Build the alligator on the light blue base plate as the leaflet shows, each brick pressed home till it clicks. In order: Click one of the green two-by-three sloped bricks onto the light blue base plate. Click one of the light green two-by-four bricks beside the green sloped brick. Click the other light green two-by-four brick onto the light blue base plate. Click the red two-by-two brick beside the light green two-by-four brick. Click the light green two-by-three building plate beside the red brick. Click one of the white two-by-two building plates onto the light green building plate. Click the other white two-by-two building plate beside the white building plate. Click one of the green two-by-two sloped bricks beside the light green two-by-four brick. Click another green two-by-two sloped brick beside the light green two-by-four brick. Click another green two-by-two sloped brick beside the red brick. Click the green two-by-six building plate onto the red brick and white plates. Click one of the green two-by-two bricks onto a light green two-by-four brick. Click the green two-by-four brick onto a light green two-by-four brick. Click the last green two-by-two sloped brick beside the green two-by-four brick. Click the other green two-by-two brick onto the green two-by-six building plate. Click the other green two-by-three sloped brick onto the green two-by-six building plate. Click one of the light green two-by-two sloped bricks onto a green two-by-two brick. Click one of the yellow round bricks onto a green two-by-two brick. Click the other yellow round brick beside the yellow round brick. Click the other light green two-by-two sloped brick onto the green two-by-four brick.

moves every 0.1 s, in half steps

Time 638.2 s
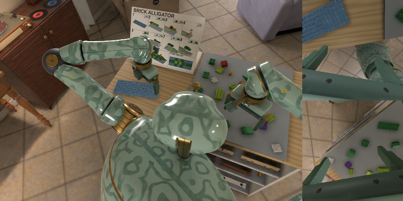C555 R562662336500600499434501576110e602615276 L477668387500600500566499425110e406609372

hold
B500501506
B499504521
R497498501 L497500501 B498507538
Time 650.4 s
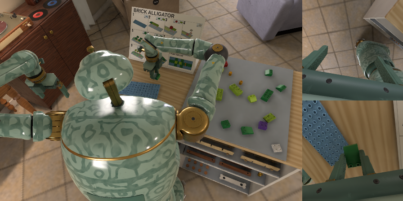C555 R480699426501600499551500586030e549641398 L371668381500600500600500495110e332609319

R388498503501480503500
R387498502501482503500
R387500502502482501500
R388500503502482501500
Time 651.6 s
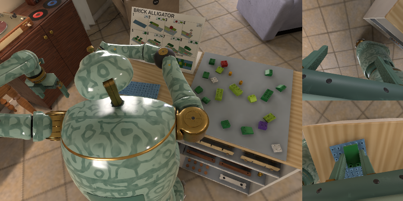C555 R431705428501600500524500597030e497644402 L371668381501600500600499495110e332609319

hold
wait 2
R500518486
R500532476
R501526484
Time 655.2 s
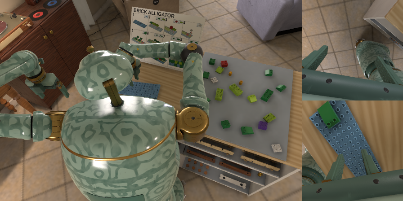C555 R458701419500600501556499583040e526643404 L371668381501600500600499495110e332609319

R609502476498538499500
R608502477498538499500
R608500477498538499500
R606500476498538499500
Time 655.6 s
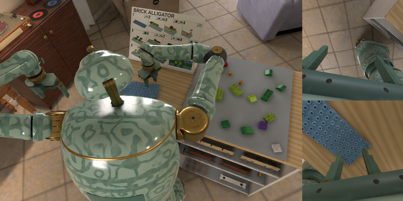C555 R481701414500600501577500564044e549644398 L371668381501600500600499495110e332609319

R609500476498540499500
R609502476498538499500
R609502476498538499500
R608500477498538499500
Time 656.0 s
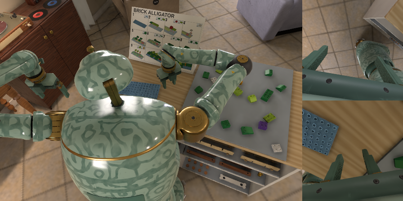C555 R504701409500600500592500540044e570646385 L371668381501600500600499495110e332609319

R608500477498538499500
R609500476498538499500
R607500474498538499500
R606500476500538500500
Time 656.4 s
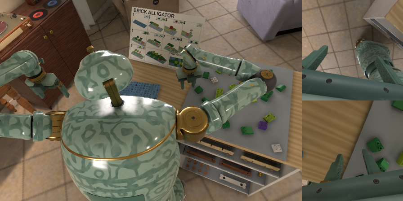C555 R527701404499600500599501512044e585647365 L371668381501600500600499495110e332609319

R609500476500540500500
R609502476498540499500
R604502477499538497500
R598502478499534497500
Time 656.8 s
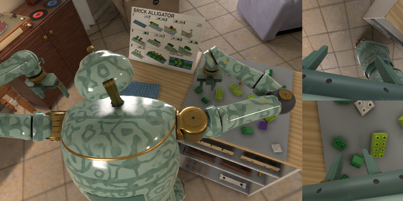C555 R550701399500600501599501484044e594649344 L371668381501600500600499495110e332609319

R587504480498530499500
R572506484498526499500
R548512490501516498500
R531516494501510498500
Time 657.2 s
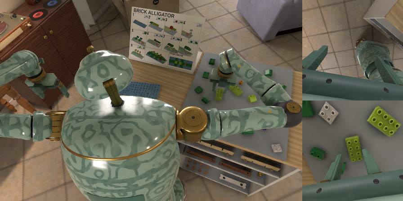C555 R563703396500600501595501468044e595650332 L371668381501600500600499495110e332609319

R514510497
hold
R501500498
hold
R498502499
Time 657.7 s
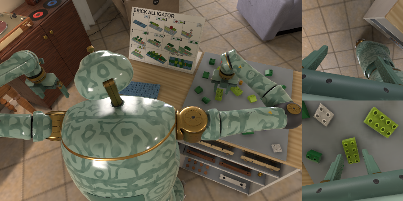C555 R564704396500600500594500467044e595651331 L371668381500600500600500495110e332609319

R497516501
R497532501
R497530501
R500518500
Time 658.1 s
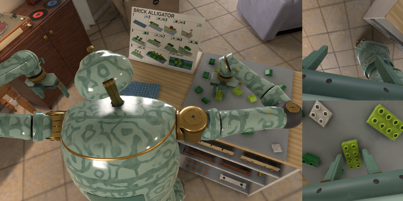C555 R564710396500600500594500467044e595651331 L371668381500600500600500495110e332609319

R500508500500500500500
hold
hold
R501500498500500500460
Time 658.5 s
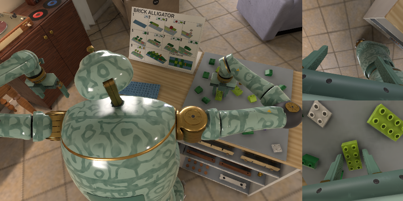C555 R564711396500600500594500467044e595651332 L371668381500600500600500495110e332609319

R501500498500500500460
R498498499500500500465
R498498499
hold
hold
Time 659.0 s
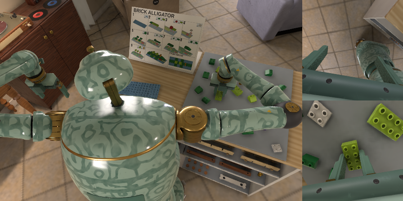C555 R564710396500600500594500467030e595651331 L371668381501600500600499495110e332609319

R501474498
R496450499500498500500
R467448506500486500500
R436458512500474500500
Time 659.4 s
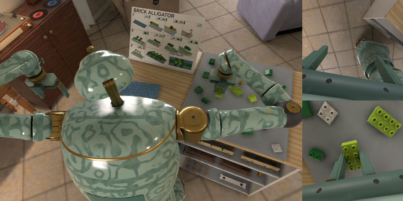C555 R561703397500600500596500471030e595650333 L371668381500600500600500495110e332609319

R417472518500466500500
R409486520500462500500
R404496519500462500500e478486585
R403498518499462502500
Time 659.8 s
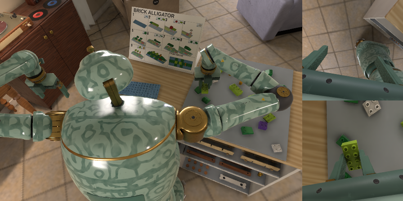C555 R542699401501600500600499498030e592649350 L371668381500600500600500495110e332609319

R403498518501462503500
R403500521501462503500
R403500521502460501500
R403500518500462500500
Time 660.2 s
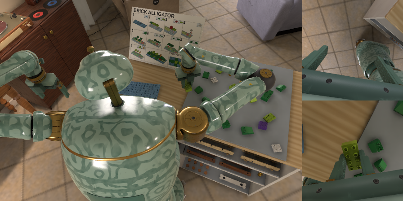C555 R521699405500600500596499527030e583647369 L371668381500600500600500495110e332609319

R403498518499462502500
R404498519501462503500
R404500519502462501500
R404500519502462501500
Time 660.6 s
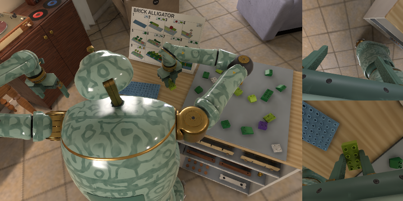C555 R500699410501600500584500553030e568646386 L371668381500600500600500495110e332609319

R403500521501462503500
R403500521501462503500
R404498519502460501500
R404498519502462501500
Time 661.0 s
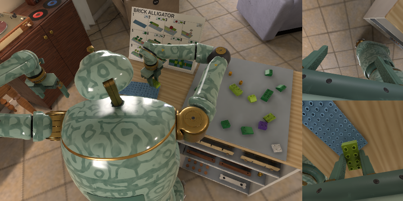C555 R479699414500600500565500576030e549644398 L371668381500600500600500495110e332609319

R404500519500462500500
R403502521502462501500
R404504519501462503500
R409510520501462503500
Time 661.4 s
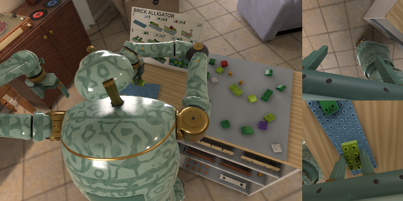C555 R458699418500600499541501591030e529642404 L371668381500600500600500495110e332609319

R425522517502470501500
R445532513502478501500
R471534507502488501500
R491532503
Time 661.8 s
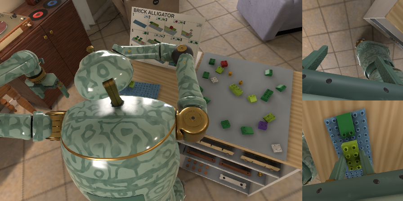C555 R446705421500600500524500597030e516645405 L371668381500600500600500495110e332609319

R501520503
hold
hold
R501498498
R499500497
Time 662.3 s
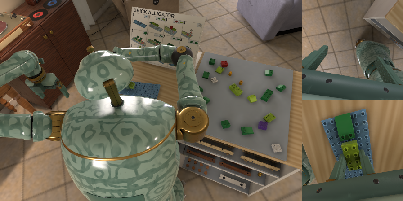C555 R446708421500600500524500597030e516647405 L371668381501600500600499495110e332609319

R496506499500498500500
R492512502
R493510500
R496506499
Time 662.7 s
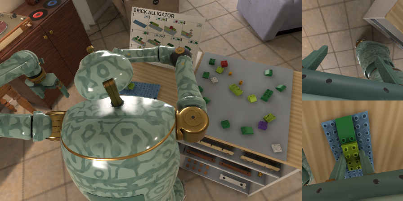C555 R445710421500600500523500597030e514648405 L371668381501600500600499495110e332609319

R498502499
R501502498
R501502498
R501506498
R501516498
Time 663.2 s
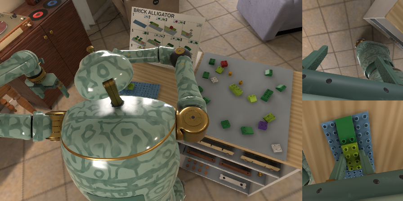C555 R444711421500600500523500597030e514648405 L371668381501600500600499495110e332609319

R501526498
R501526498
hold
hold
R503524499
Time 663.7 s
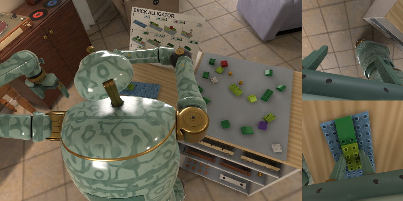C555 R444711421500600501523500597030e514649405 L371668380501600500600499495110e332609319

R503526499
R503528499
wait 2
R503516499
R503504499500500500510
R501502498
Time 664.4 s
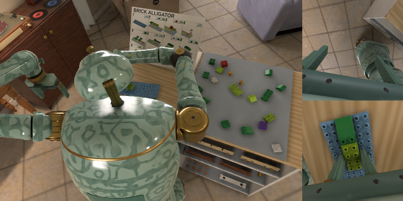C555 R445712421500600500523500597040e515649405 L371668381501600500600499495110e332609319

hold
hold
hold
hold
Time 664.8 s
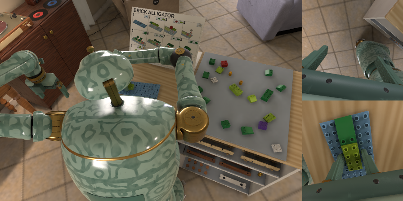C555 R445712421500600501523500597040e515649405 L371668381501600500600499495110e332609319

R503476499
R509452497500502500500
R541450494500508500500
R576462489500514500500
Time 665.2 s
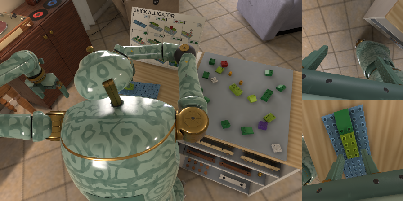C555 R451703421500600501527499596040e519644405 L371668381501600500600499495110e332609319

R600476486498518499500
R610488486498520499500
R611496484498520499500e607508474
R613500483498520499504
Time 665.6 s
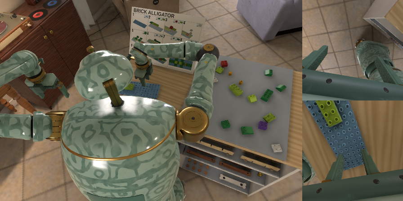C555 R474701417499600501541500591040e541643401 L371668381501600500600499495110e332609319

R612502485498520499500
R613500483498520499500
R615500482498520499500
R613500483498520499500
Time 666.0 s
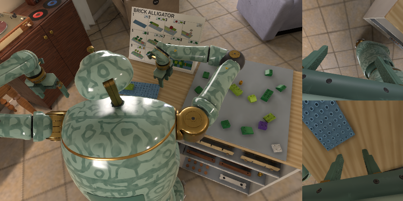C555 R498701414499600500554500584044e563644390 L371668381501600500600499495110e332609319

R615500484499520497500
R615500484499520497500
R613500483500520500500
R613500483500520500500
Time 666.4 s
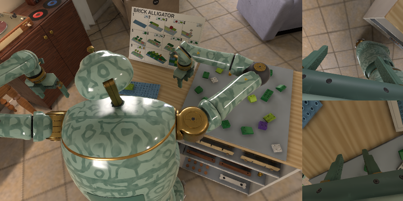C555 R522701410499600501566500575044e581645372 L371668381501600500600499495110e332609319

R615500484499520497500
R615502484499520497500
R613502483498520499500
R613500483498520499500
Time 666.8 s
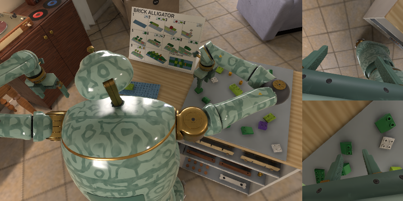C555 R547701407499600500577501564044e591647352 L371668381501600500600499495110e332609319

R615498482499520497500
R613500483499520497500
R612502485498520499500
R607502486500518500500
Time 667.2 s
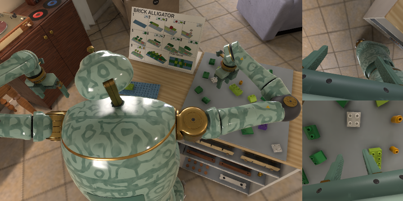C555 R571701404499600500585501552044e595649337 L371668381501600500600499495110e332609319

R592504486501516498500
R574506488499514497500
R552512492499510497500
R532516495
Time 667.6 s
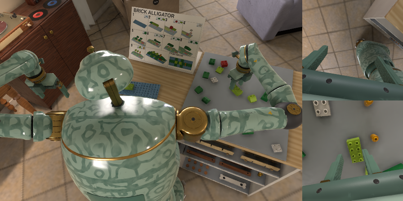C555 R585703402500600500590500544044e595651331 L371668381501600500600499495110e332609319

R514510497
hold
R500500500
hold
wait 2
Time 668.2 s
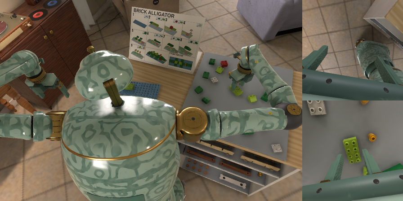C555 R586704402500600500590500544044e595651330 L371668381500600500600500495110e332609319

R500518500
R502534501
R502530501
R500518500
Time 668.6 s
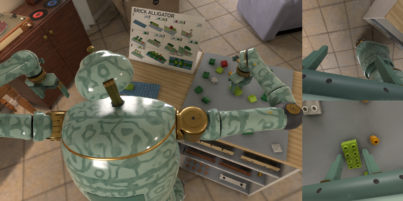C555 R586710402500600500590500544044e595651330 L371668381500600500600500495110e332609319

R500508500
hold
hold
R498498499500500500460
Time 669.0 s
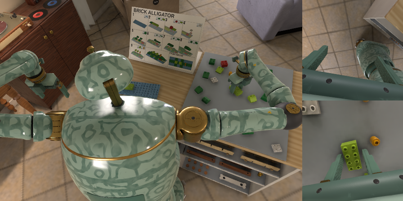C555 R586711402500600500590500544043e595651330 L371668381500600500600500495110e332609319

R498498499500500500460
R500498500500500500469
hold
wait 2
R499478497
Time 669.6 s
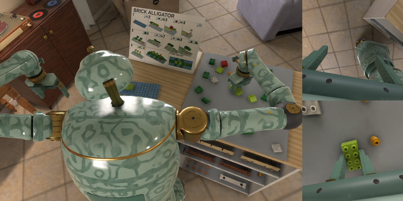C555 R586711402500600500590500544030e595651331 L371668381500600500600500495110e332609319

R494456498500498500500
R470448501500494500500
R442454506500488500500
R417470511500484500500
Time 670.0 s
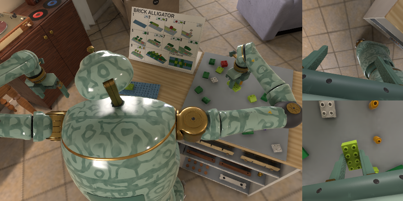C555 R580701403500600501587500549030e595650332 L371668381500600500600500495110e332609319

R403486511500480500500
R396494511499478502500e495486550
R394498512499480502500e490482556
R396498513500480500500e486480563
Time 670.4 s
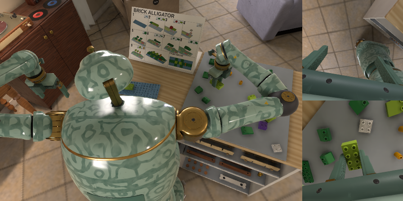C555 R558699405501600500579499561030e594648343 L371668381500600500600500495110e332609319

R394500512499478502500
R394500512501480503500
R394500512501480503500
R393500511502478501500
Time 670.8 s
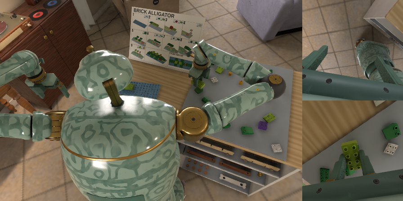C555 R535699408500600500568500573030e588645360 L371668381500600500600500495110e332609319

R393500511502478501500
R394500512499480502500e444490585
R394500512499480502500e435490584
R394498512501480503500e433494576
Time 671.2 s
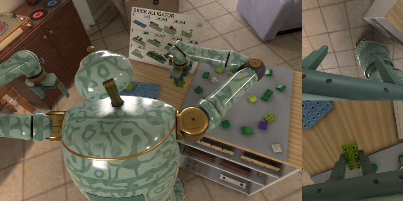C555 R512699411501600500556500583030e576643378 L371668381500600500600500495110e332609319

R393498511501480503500
R393500511502480501500
R394500512502480501500
R394500512501478503500
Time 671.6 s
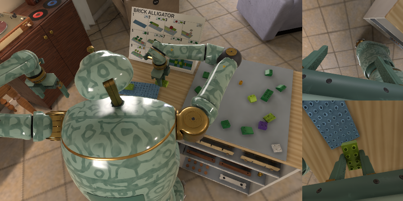C555 R489699414501600500543500590030e558642393 L371668381500600500600500495110e332609319

R394500512501478503500
R399506513502480501500
R407512511502482501500
R428524509502486501500
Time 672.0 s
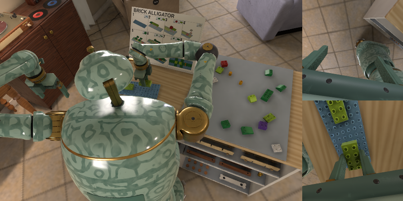C555 R468700416501600500528500596030e538642402 L371668381500600500600500495110e332609319

R454532507502490501500
R478534504
R492528502
R500516500499500502500
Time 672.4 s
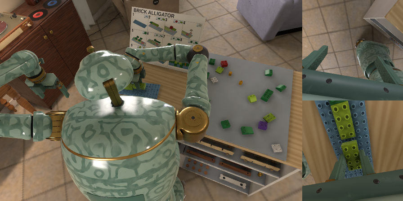C555 R461707417500600500524499597030e532646404 L371668381500600500600500495110e332609319

hold
hold
hold
R494506501
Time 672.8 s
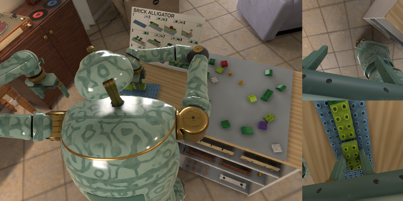C555 R461708417500600500524500597030e532647404 L371668381501600500600499495110e332609319

R491514503
R492512502
R496506499
R499504497
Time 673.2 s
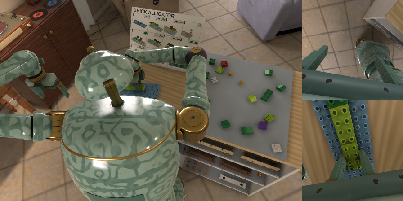C555 R460710418500600500524500597030e530648404 L371668381501600500600499495110e332609319

hold
R501502498
R501506498
R501516498
R501526498
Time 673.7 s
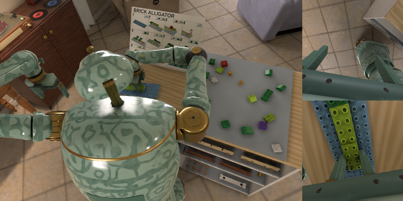C555 R460711417500600501524499597030e531648404 L371668380500600500600500495110e332609319

R501528498
hold
hold
R503524499
R503526499
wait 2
R501514498
